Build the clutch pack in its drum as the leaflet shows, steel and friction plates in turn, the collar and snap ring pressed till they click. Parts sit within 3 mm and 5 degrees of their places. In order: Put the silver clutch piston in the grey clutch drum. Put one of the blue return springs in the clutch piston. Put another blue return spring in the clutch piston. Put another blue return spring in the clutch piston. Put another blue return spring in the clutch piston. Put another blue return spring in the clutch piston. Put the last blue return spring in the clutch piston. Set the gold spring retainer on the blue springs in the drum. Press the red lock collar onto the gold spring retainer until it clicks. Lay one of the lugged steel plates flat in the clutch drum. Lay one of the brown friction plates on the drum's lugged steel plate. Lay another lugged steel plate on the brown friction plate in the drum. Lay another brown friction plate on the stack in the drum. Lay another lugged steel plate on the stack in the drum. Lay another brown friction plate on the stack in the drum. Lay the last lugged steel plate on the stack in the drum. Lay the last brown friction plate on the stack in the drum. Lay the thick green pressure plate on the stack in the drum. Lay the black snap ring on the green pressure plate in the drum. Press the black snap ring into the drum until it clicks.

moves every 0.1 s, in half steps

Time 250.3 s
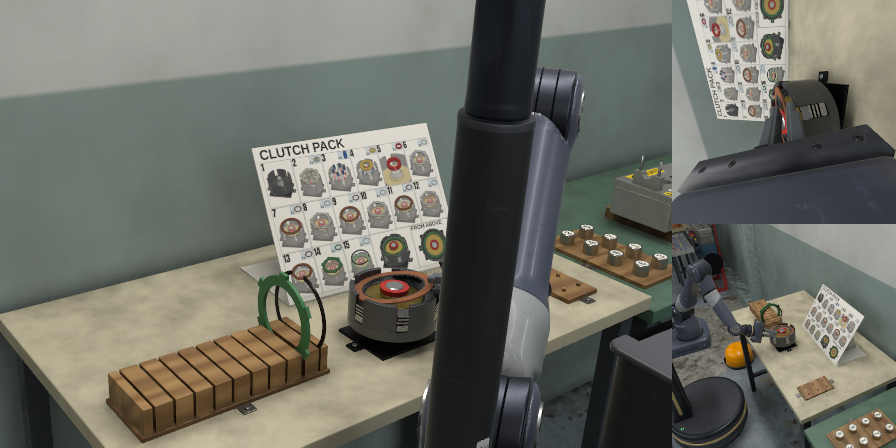C523 R548661575460540583548586481010e560562490

R513492492490494467500
R515486491495488470500
R508478490499482474500
R500468488501476473500
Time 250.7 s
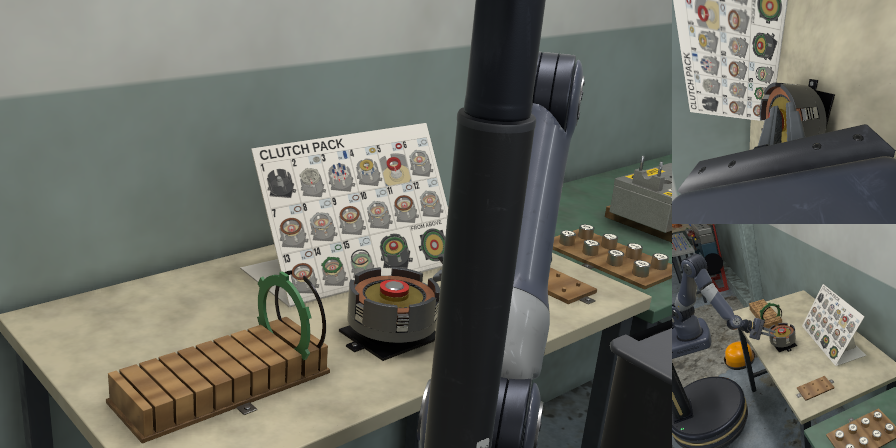C523 R551658573464552577567572483010e558557484

R487460486502474475500
R473454484504474475500
R452452482504474475500
R435452479502472475500
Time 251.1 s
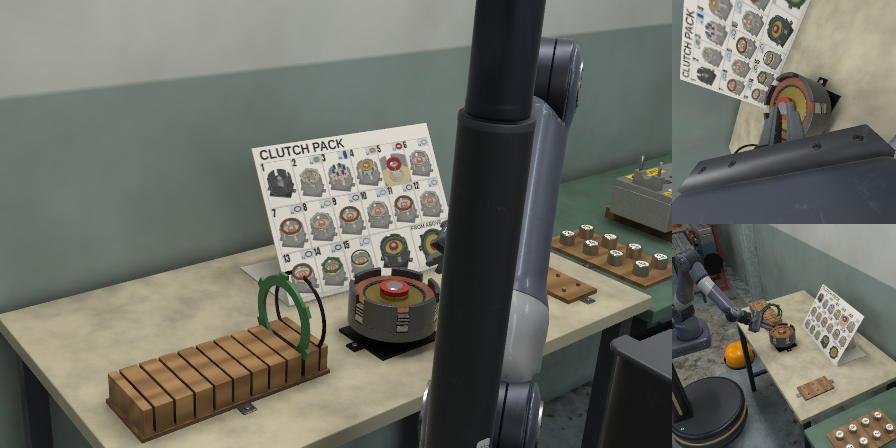C523 R545649570460558571582558499010e554551475

R423452475502472475500
R412454473504474477500
R405462470504476477500
R401468471502476477500
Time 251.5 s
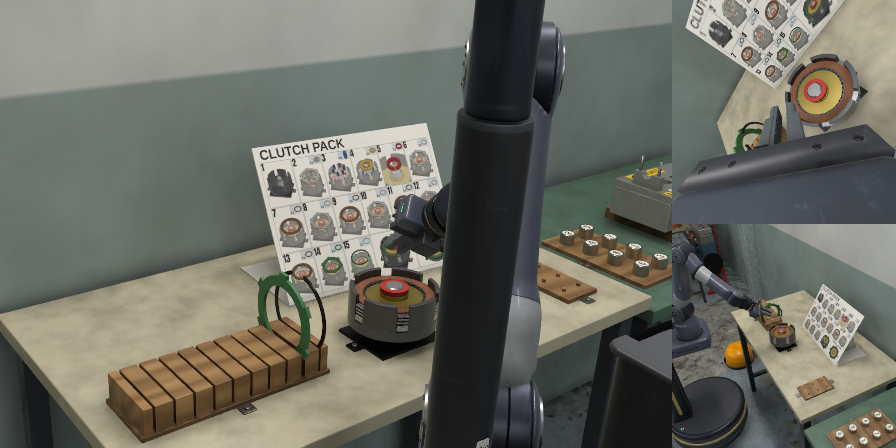C523 R526640564458564565589542517010e545546464

R399474469502476479500
R399480469502474479500
R401490469502474477500
R401496469504474477500
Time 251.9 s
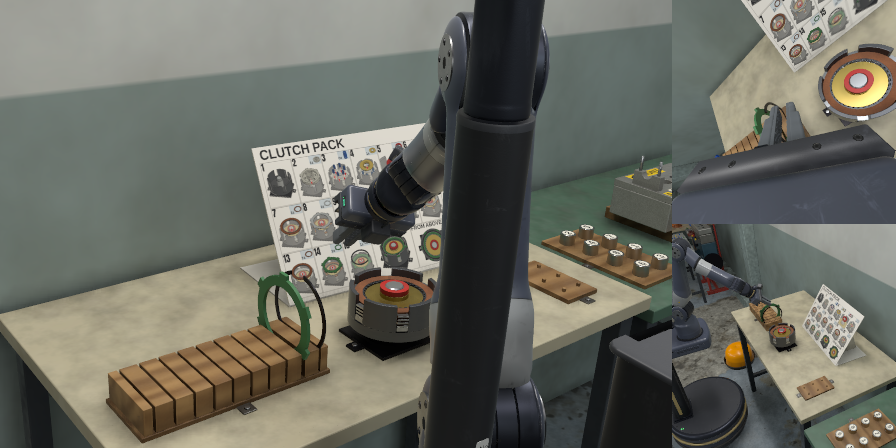C523 R505636558458570558590526534010e539544457

R409504469504472477500
R424512473502474477500
R442522480502474477500
R461526485502476477500
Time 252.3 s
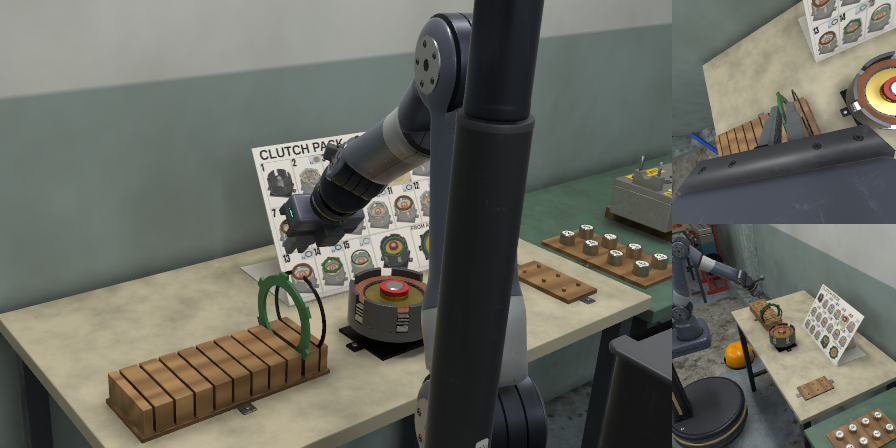C523 R488639552460576552585509552010e534544458

R478524492503480481500
R491516495502486489500
R500508498
hold
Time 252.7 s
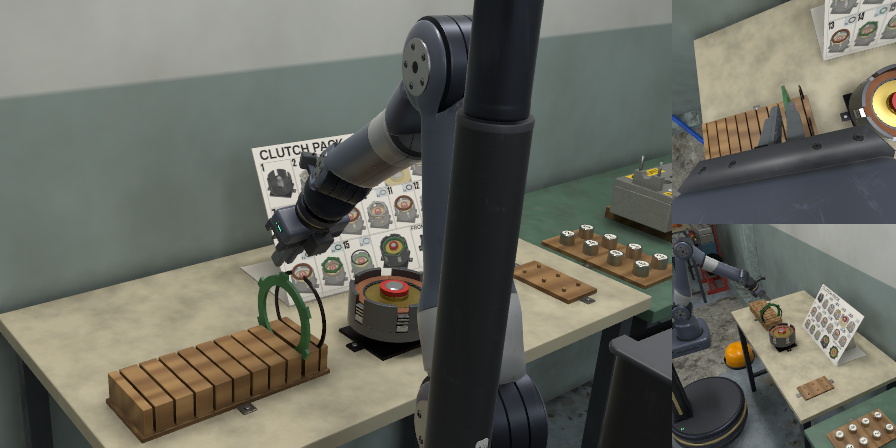C523 R484642551462579549580501561010e532545460

hold
hold
hold
R502500498500500498500
R502500500
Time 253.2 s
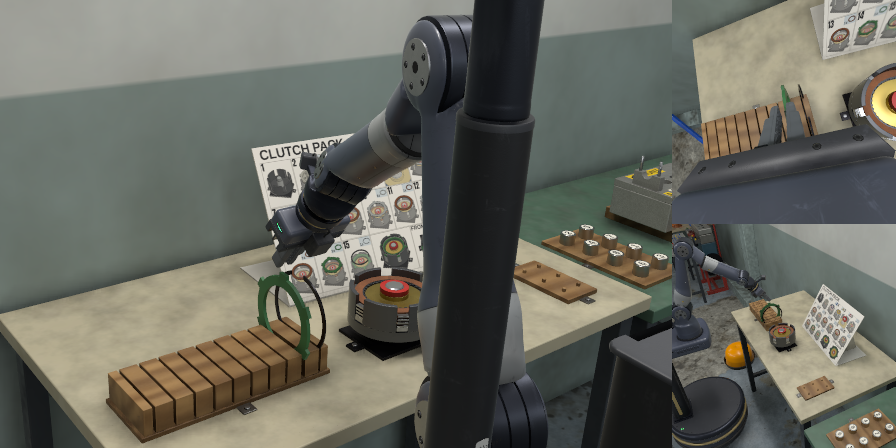C523 R485643551463579548580500561010e532545460

R502500500500500500500
R502500500
hold
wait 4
R500512500500500500505
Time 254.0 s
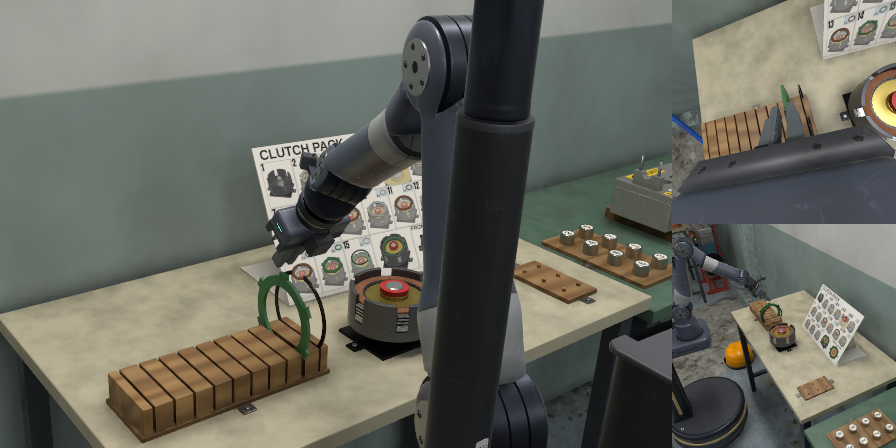C523 R485643551463579548580501561010e532545460

R500526500
R500532498
R502528498
R502518500
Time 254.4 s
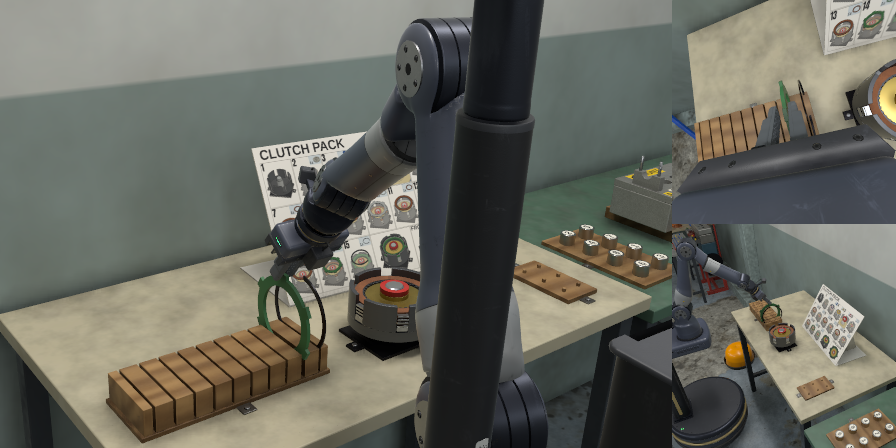C523 R484649551463579548580500561015e530547464

hold
hold
hold
R500498500500500500485
hold
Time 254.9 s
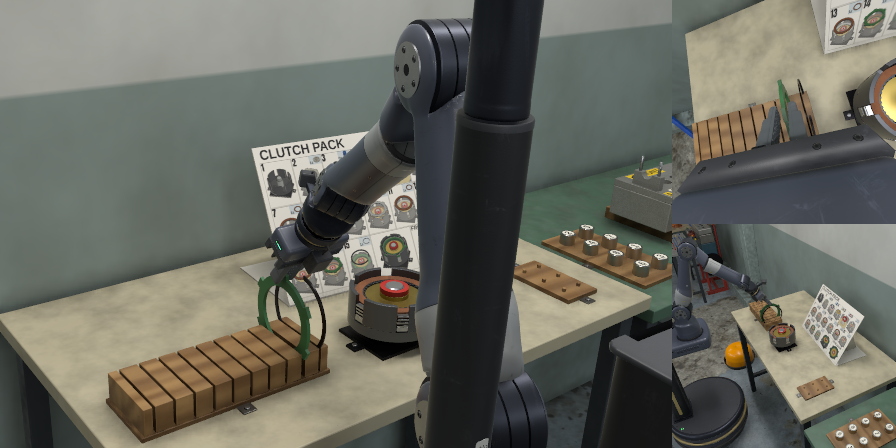C523 R484649551463579548580500560010e530547464

hold
R502500498
hold
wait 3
R502484500
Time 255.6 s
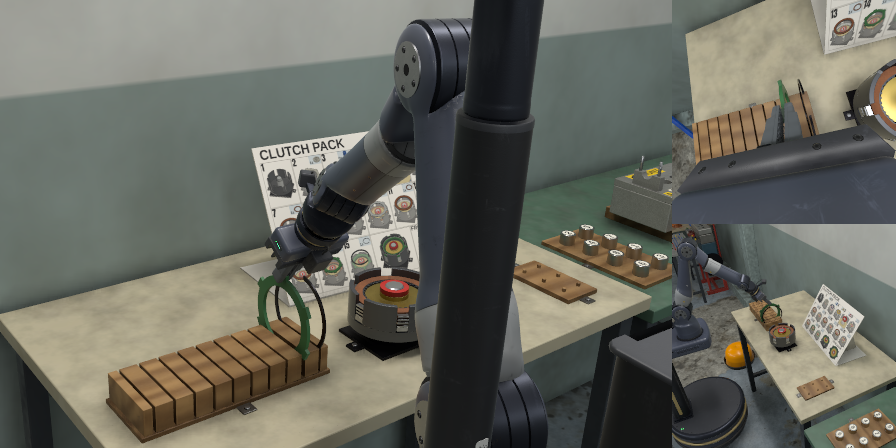C523 R484649551463579549580500561006e530547464

R502464500498500502500
R511434496495500509500
R523412492491500516500
R533406492486500523500
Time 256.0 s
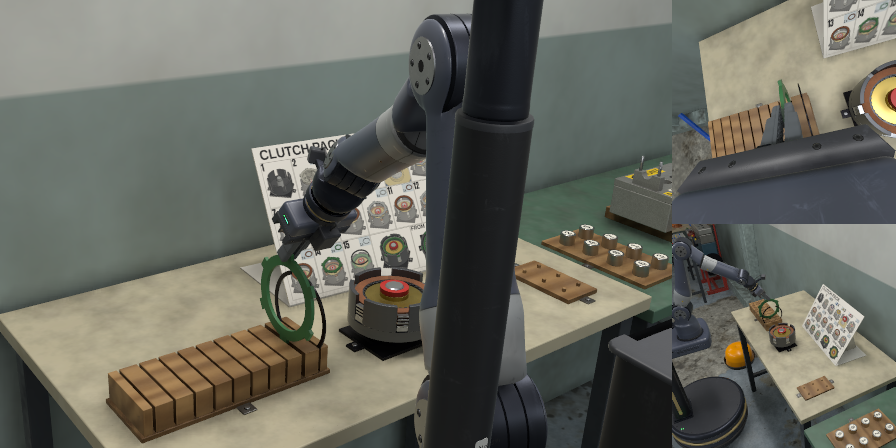C523 R487638550458579545579507560006e534544457

R540410495480500528500
R546418498479502528500
R551424501480506528500
R553434503482512527500
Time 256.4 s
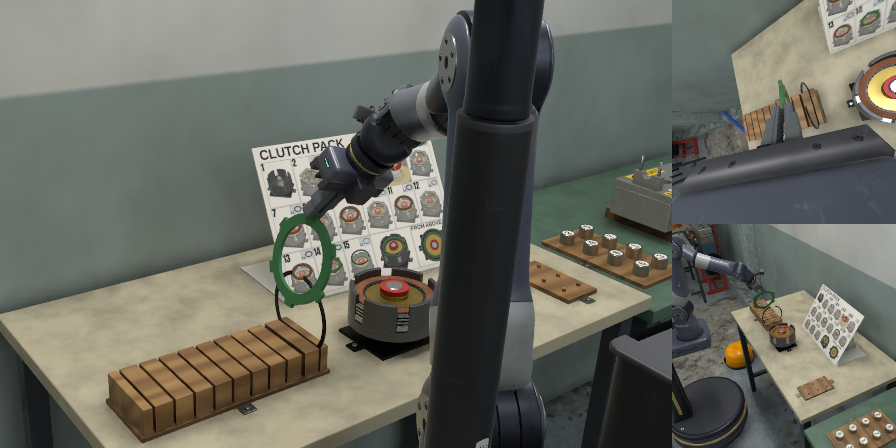C523 R496620549443575534576532556006e540543452

R554444505484518527500
R552458507486522527500
R552466509486524525500
R553478513488524524500
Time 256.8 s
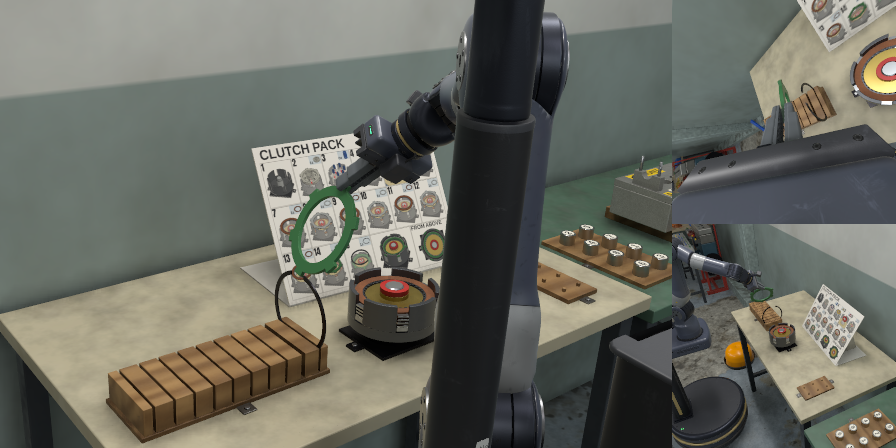C523 R508610551435567535575553539006e543542451

R553486515488524524500
R556494517488526526500
R554502519490526526500
R554512521492526526500
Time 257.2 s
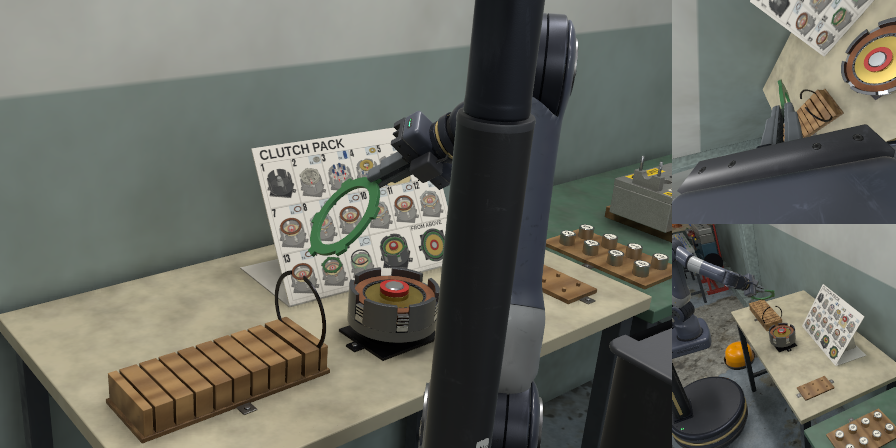C523 R519609555430557543569569521006e546543453

R553522523494524525500
R551532526495524527500
R550540528495524527500
R550548528497524529500
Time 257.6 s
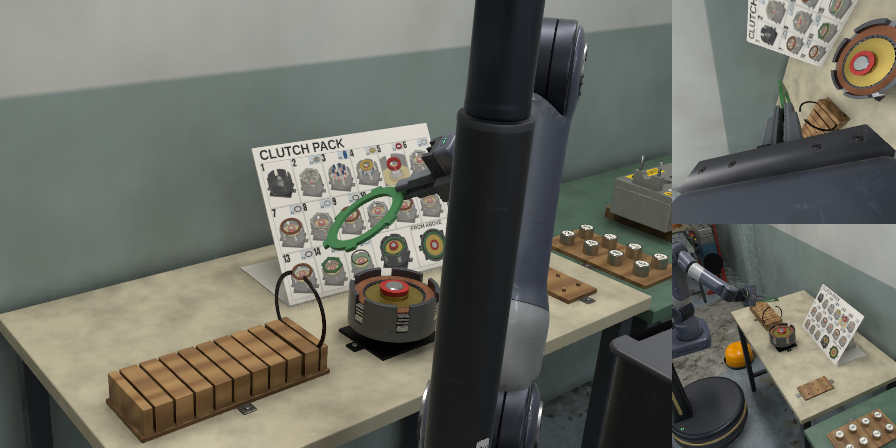C523 R530616560429545554557582506006e551545460

R548554528499524529500
R544562529499524529500
R540568530501524526500
R535574528503524528500
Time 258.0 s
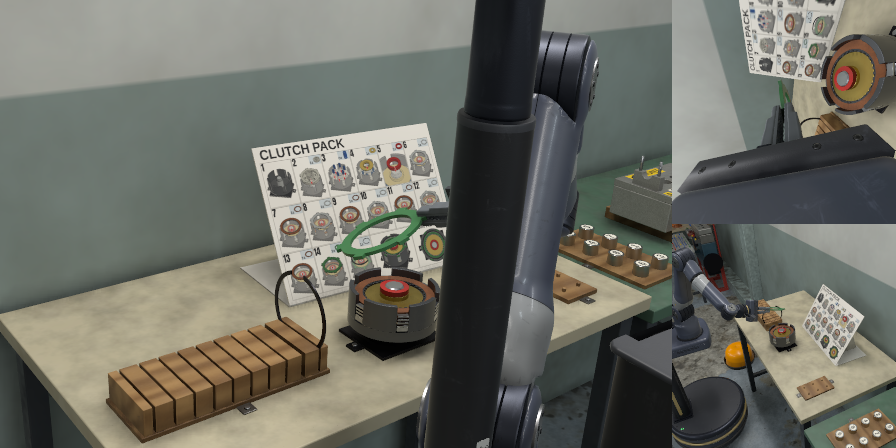C523 R540629567432531567539592497006e558551473

R531578525503524528500
R528578521505524528500
R523582518505524528500
R519578515507522527500
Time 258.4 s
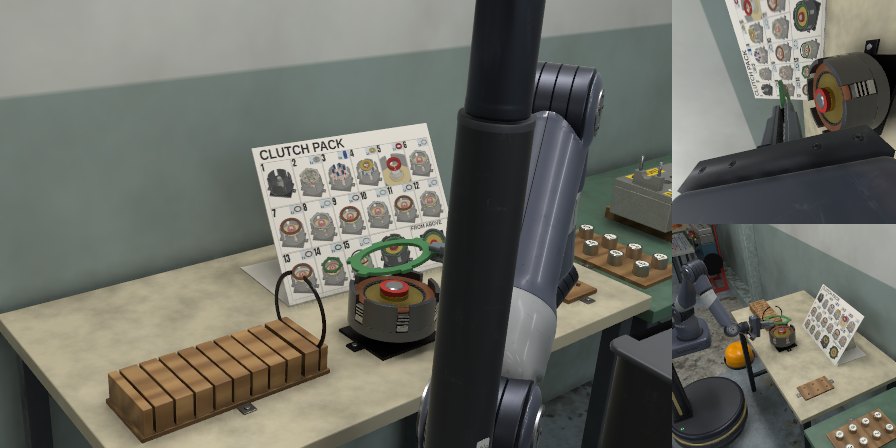C523 R546647572441516580519598495006e566563489

R514572512508522525500
R509554507505516519500
R504532501504510511500
R500512498503504506500
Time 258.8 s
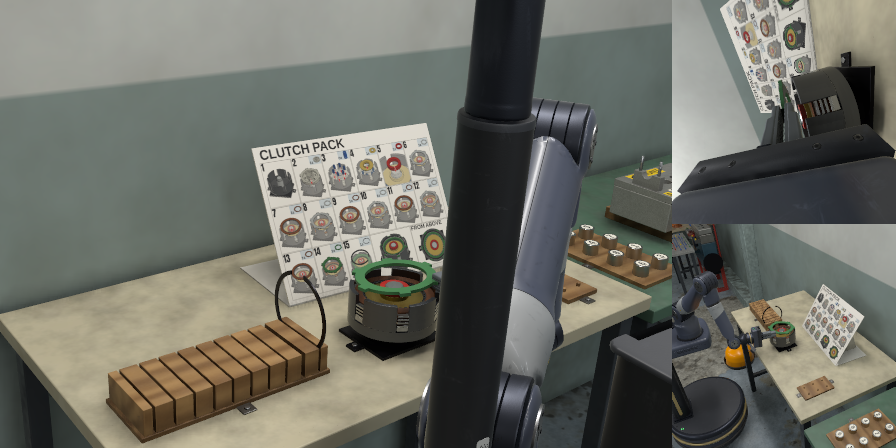C523 R549659575451505587505600497006e569576500

hold
hold
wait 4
R498496498
hold
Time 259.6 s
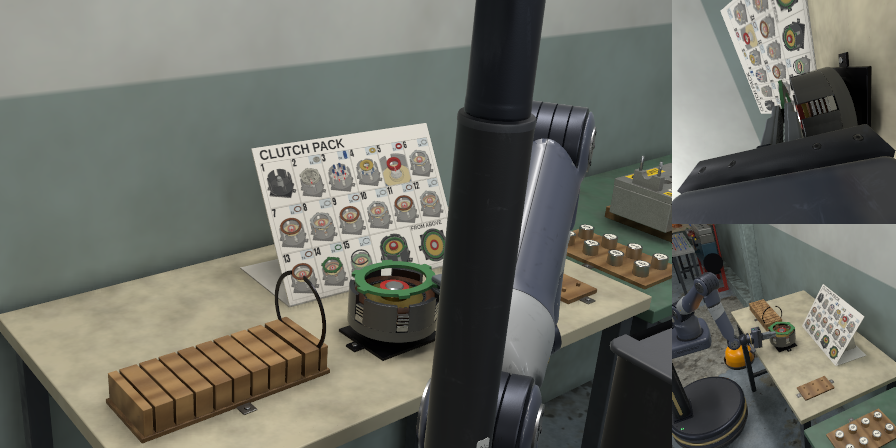C523 R549660574451505587505600497006e569576501

hold
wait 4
R500498498500500500500
R500502498499500496500
R500502498499500494500
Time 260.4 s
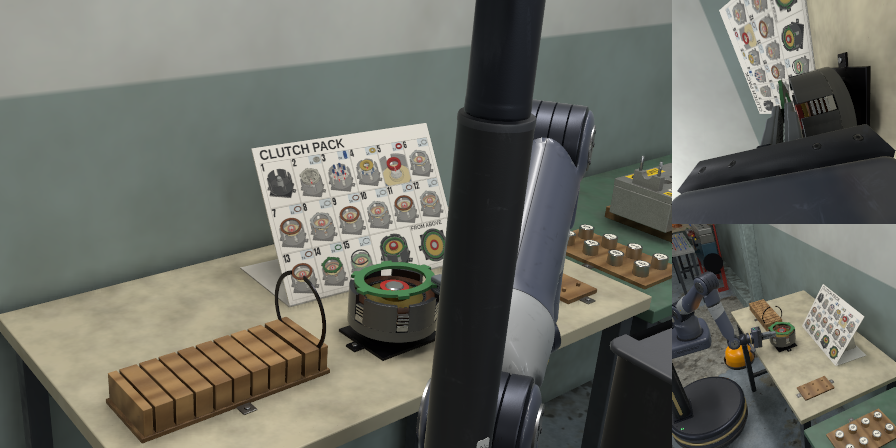C523 R548660574451506587507600497006e569576501

R498500500497500494500
R498500500497500494500
R498500498499500494500
R500498498499500496500
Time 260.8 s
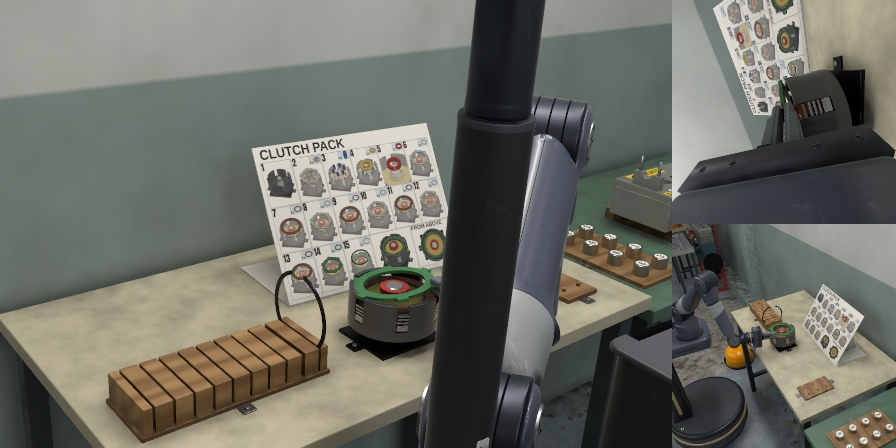C523 R548661574451511587513599494006e568574500

hold
hold
hold
R500498498502500502510
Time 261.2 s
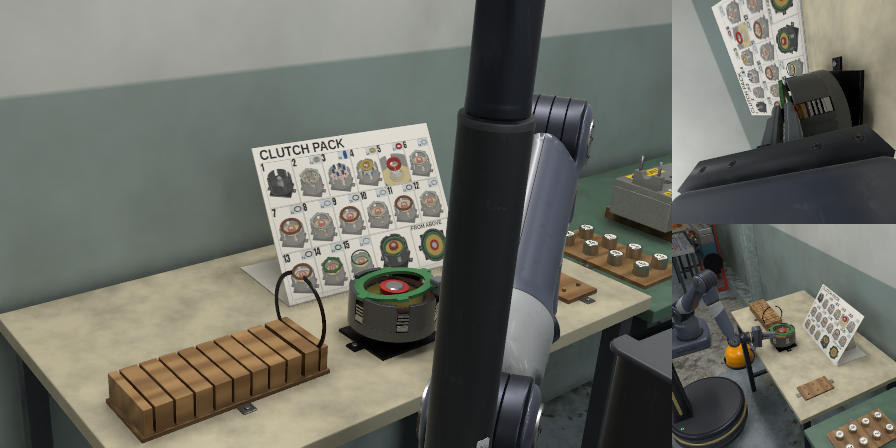C523 R548661575452512587514599493006e568573499

R500498498502500502506
R500498498500500502500
hold
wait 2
R500498500499500494500
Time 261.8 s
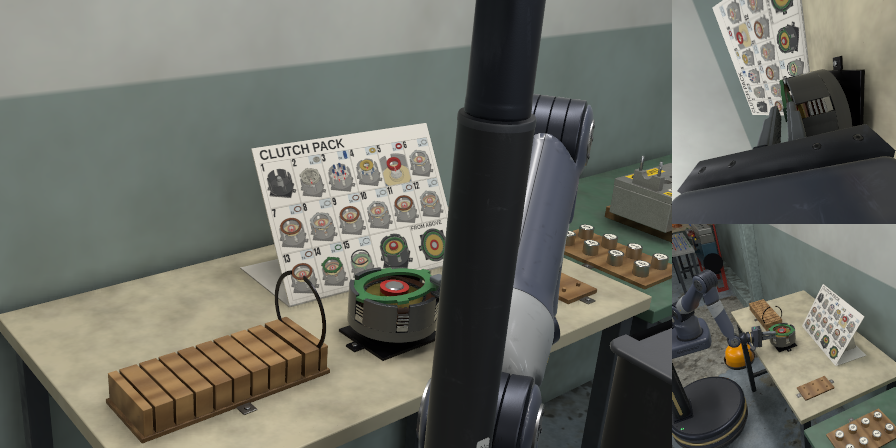C523 R548661574452512587513599494012e568574499

R500498500496500489500
R502498498490500479500
R505496495489500470500
R511496494486500466500
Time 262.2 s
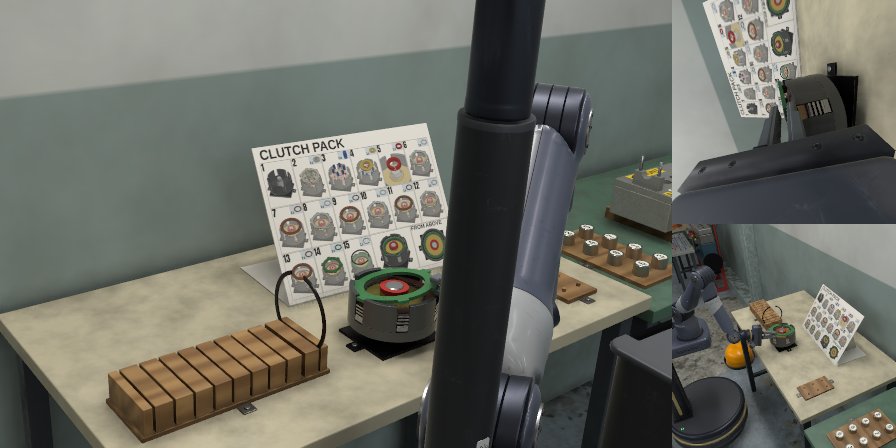C523 R549661574454524586528595488012e565568495

R515496491486500466500
R517492491490494465500
R516488489494488467500
R512478488499482470500
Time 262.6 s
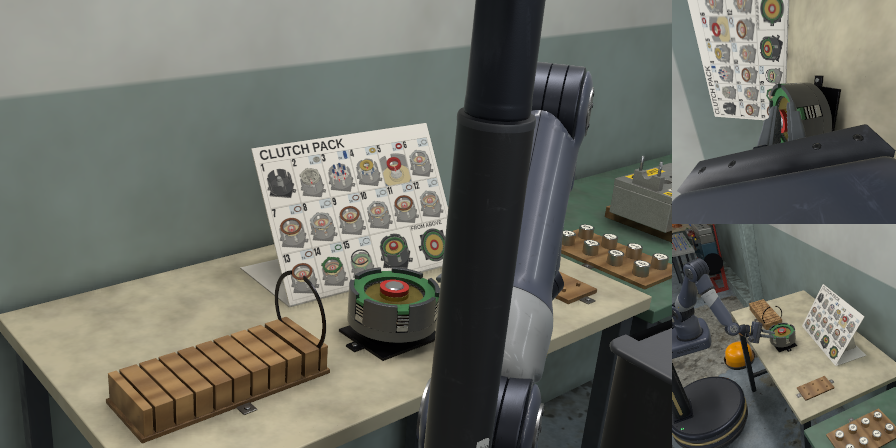C523 R552659573459542581552584483012e562561487

R504470487503476471500
R491464485503474471500
R477460484503474471500
R462458480503474473500
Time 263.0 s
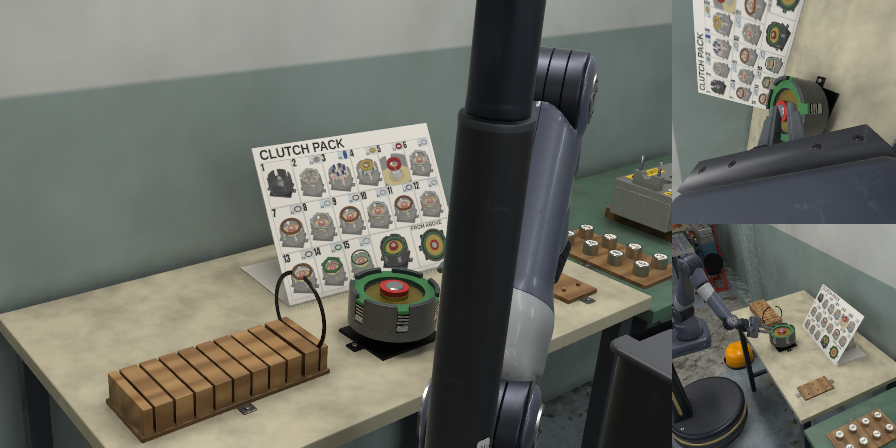C523 R550652570455549574570571496012e560555480

R451458478505474473500
R436460473505474473500
R426464470503474471500
R417470466503474471500
